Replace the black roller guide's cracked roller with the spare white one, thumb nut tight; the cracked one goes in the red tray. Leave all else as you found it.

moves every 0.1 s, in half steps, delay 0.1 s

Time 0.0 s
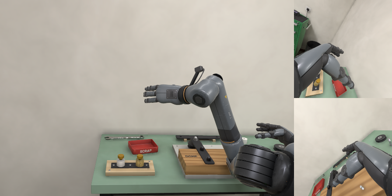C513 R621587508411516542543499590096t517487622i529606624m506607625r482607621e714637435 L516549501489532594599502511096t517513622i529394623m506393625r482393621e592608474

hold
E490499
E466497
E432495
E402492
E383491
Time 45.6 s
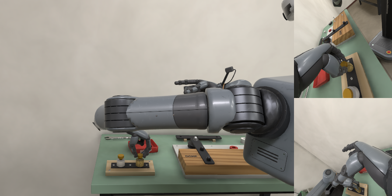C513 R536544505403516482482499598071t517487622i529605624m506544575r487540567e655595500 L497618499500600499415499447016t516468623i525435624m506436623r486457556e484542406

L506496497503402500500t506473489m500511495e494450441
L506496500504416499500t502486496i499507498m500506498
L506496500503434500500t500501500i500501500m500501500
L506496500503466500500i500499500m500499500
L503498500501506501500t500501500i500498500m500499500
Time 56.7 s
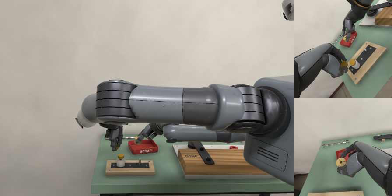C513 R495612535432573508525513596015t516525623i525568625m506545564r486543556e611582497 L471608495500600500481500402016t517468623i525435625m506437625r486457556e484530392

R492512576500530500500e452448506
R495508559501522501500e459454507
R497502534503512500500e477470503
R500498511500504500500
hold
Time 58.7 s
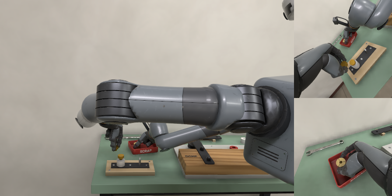C513 R494627550436573522544512589019t516522624i526571625m506545564r486543556e598569496 L471608495500600500481500402016t517468623i525435625m506436625r486457556e484530392

Rt500495500m500499505r500499505
Rt500497500i500503500m500498507r500499505
Rm500499508r500499505
Rm500500506r500499505
Rr500499504
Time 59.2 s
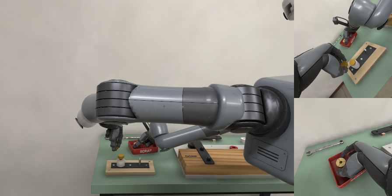C513 R494627550436573522544512589025t516518624i526575625m506543573r487541563e598569496 L471608495500600500481500402016t517468623i525435625m506436625r486457556e484530392

Rm500500502r500499504
Rm500500501
hold
R500496500
R500482500e506488520 Lt503471488
R503468500e512484531
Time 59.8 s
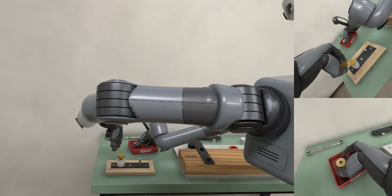C513 R494627550436573522544513589025t516518624i526575625m506544574r487540567e598569496 L471608495500600500481500402016t517468623i525435625m506436625r486457556e484530392

R510454501e522486538 L500498500
R520444503500502500500t500498500i500502500
R545444508500504500500t500497500i500503500
R569448512500506500500
R585452516500508500500i500502500e581502557
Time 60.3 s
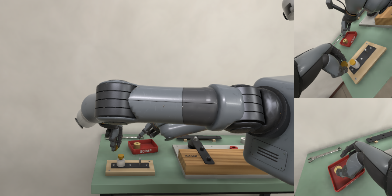C513 R503612552436573524547512587028t516516624i526577625m506544574r487540567e610567511 L471608495500600500481500402016t517469623i525435625m506437625r486457556e484530391

R595454518499510501500e584500552
R598460518497510500500e585502542
R598466518499510499500
R599478516500510500500e585524513
R603488517500510500500e588528505
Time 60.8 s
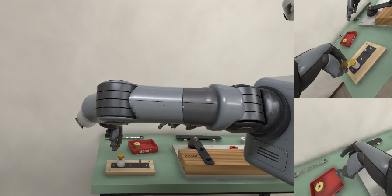C513 R527601556438573529554513583029t516515624i526578625m506544574r487540567e629567521 L471607495500600500481500402016t517469623i525435625m506437625r486457556e484530392

R606496520499510499500e589516503
R608500522499510499500e591504502
R606502520500510500500e591500499
R605502519500512500500e590494496
R605502519500512500500e588504482
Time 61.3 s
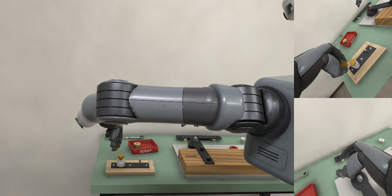C513 R559600562441573535562513577029t516515624i526578625m506544574r487540567e660570521 L471608495500600500481500402016t517469623i525435625m506437625r486457556e484530392

R606502520500510500500e587510471
R608502519500510500500e587498471
R606502517499510499500e583494467
R605502519500510500500e579494460
R605502519501512499500e580486458
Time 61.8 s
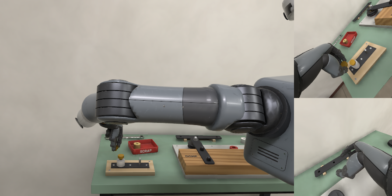C513 R586600567444573539568513572029t516515624i526578625m506544574r487540567e680570514 L471607495500600500481500402016t517469623i525435625m506437625r486457556e484530392

R605500519500512500500e575486453
R605500519500510500500e570494443
R608502519500510500500e566492439
R608502519500512500500e560490439
R605502519500512500500e553490437
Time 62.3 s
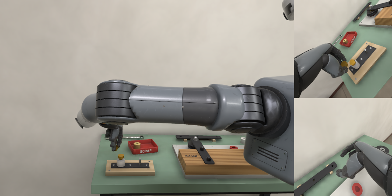C513 R618600572449573545576513564029t516515624i526578625m506544574r487540567e704566496 L471607495500600500481500402016t517469623i525435625m506437625r486457556e484530392

R605506519501512499500
R601512518501510499500
R589520515500510500500
R562536511500508500500e520492469
R535548507e505508480
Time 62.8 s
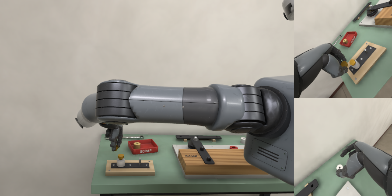C513 R643605577453573550581513557029t516515624i526578625m506544574r487540567e714562483 L472607495500600500481500402016t517469623i525435625m506437625r486457556e484530392

R514548503e493532482
R503542500e487542482
R499524499e489530489
hold
hold
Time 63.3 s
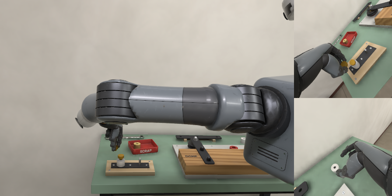C513 R645614577453573550581513557029t516515624i526578625m506544575r487540567e713569479 L471607495500600500481500402016t517469623i525435625m506437625r486457556e484530392

hold
R494510506
R487522513
R482532519
R480538523
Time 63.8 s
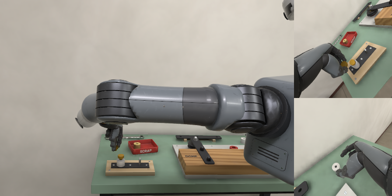C513 R642618580454573550581513557029t516515624i526578625m506544575r487540567e710572481 L471607495500600500481500402016t517469623i525435625m506437625r486457556e484530392

R483536520
R487532516e482516516
R489526511e486510511
R493522507e487510507
R494518506
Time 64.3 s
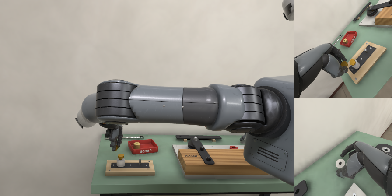C513 R639626584454573550581513557029t516515624i526578625m506544575r487540567e704577485 L471607495500600500481500402016t517469623i525435625m506437625r486457556e484530392

R497514503
R499504501
hold
hold
R500500500t500506500i499494500
Rt500512500i499489500
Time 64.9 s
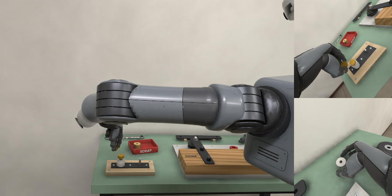C513 R638628584454573550581513557028t516516624i526577625m506544575r487540567e703578485 L471607495500600500481500402016t517469623i525435625m506437625r486457556e484530392

Rt501502500i500498500
Rt501507499i500494499m500500499r500500499
Rt500502500i499496500m500500501r500500499
Rt500504500r500499500
Rt500501500i500498500m500500501r500500501
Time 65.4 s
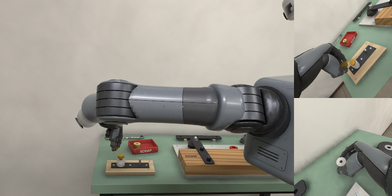C513 R638628584454573550581513557017t517523624i526569625m506544575r487540566e703578485 L471607495500600500481500402016t517469623i525435625m506437625r486457556e484530392

Rt501508498i500493498m500500498r500500499
Rt501514497i499488496m500500497r500500497
Rt502515496i499487495m500500497
R500496500t502516496i499485495m500500497r500500497
R500488500i499485496m500500497r500500497
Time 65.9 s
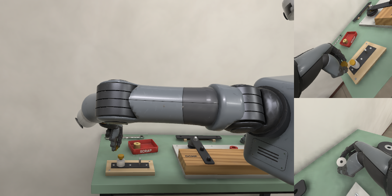C513 R638628584454573550581513557014t516525623i525568624m506544572r487540564e703578485 L471607495500600500481500402016t517469623i525435625m506437625r486457556e484530392

R500476500m500500497r500500497
R501464501m500500497r500500497
R501452499e511480508
R501444499t504515497m500500497r500501497e513476510
R500446500e510478507
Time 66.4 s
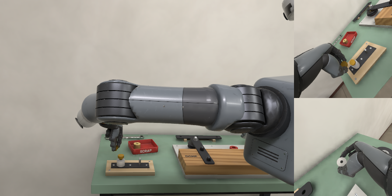C513 R638619584454573550581513557014t515525623i525568625m506544568r487540560e705575486 L471608495500600500481500402016t517469623i525435625m506437625r486457556e484530392

R501456501m500500497r500501498e507482507
R500474500
R500488500
Rm500501498r500501499
hold
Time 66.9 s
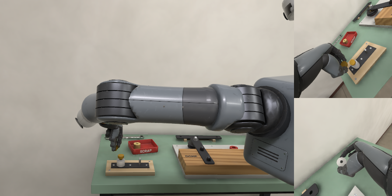C513 R638611584454573550581513557014t516525623i525568625m506544565r487541557e707571487 L471607495500600500481500402016t517469623i525435625m506437625r486457556e484530392

hold
R489480492500498500500
R472458483500494500500
R450450471500488500500e497490514
R433454460500484500500e493492518
R419464454500482500500e485504521
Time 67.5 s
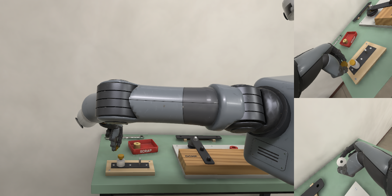C513 R630602580451573547578513562015t516525623i525568625m506545563r487542557e707570490 L471607495500600500481500402016t517469623i525435625m506437625r486457556e484530392

R412476450500480500500e478510526
R409486447500478500500e472514526
R409492447500478500500e466520526
R408494446500478500500e462522527
R408496446499478501500e456524527
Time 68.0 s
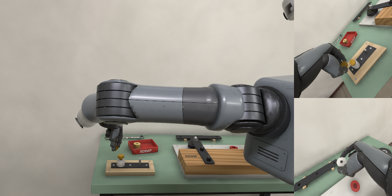C513 R608598567444573538566512574015t516525623i525568625m506545563r487542557e700573495 L471607495500600500481500402016t517469623i525435625m506437625r486457556e484530392

R408496446499478501500e452524526
R409496447500478500500e448524524
R409498447500476500500e442524525
R408500448500476500500e438524523
R408500446499478501500t505515496r500501500e434522522
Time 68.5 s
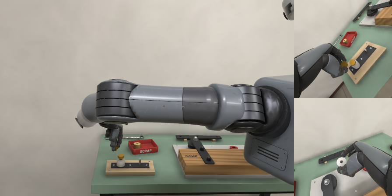C513 R579597550436573524547512587015t516525623i525568625m506545563r487542557e682581504 L471608495500600500481500402016t517469623i525435625m506437625r486457556e484530392

R406498444499478501500e432520520
R408498446500478500500e429516518
R408500446500478500500e428512513
R409500447500478500500e428510511
R409500447500478500500e428508511
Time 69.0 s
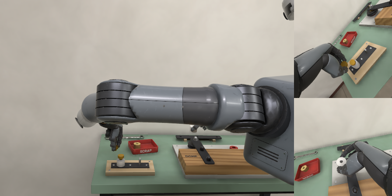C513 R553597535433574510529512595015t518525623i525568625m506545563r486543557e662586509 L471607495500600500481500402016t517469623i525435625m506437625r486457556e484530392

R408502446499478501500e428504508
R408506446499478501500e428502502
R409512447501478501500e431502496
R410518448501478501500e432500495
R410520448499478501500t502515496e432496492
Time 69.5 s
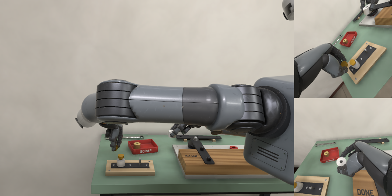C513 R527599519432573497508512599015t518525623i525568625m506545563r486543557e641586509 L471607495500600500481500402016t517469623i525435625m506437625r486457556e484530392

R410520448499480501500e432494489
R412520447500480500500e432490486
R415522450500480500500e435490484
R430526460500484503500e450492482
R452530472500488503500
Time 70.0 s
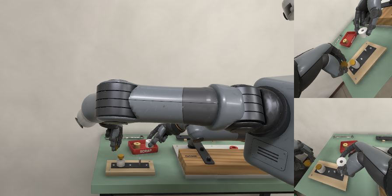C513 R505605506434574484491513599015t517525623i525568625m506545563r486543557e625584506 L471607495500600500481500402016t517469623i525435625m506437625r486457556e484530392

R476530487
R493528499500498500500
R500516500
hold
hold
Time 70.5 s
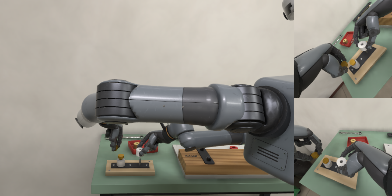C513 R498612502435573481485512598015t517525623i525568625m506545563r486543557e621584503 L471607495500600500481500402016t517469623i525435625m506437625r486457556e484530392

R501500501 Lt504471488i499518493
hold
hold
Lt505470487
R501500501
Lt504469486i499519493m500516492
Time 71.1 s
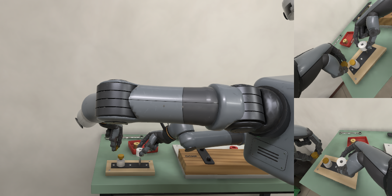C513 R498612502435573481485512598015t517525623i525568625m506545563r486543557e621584503 L471607495500600500481500402016t517469623i525435624m506437624r486457556e484530392

hold
hold
R501502499 Lt504467485
R501508499
R500514497
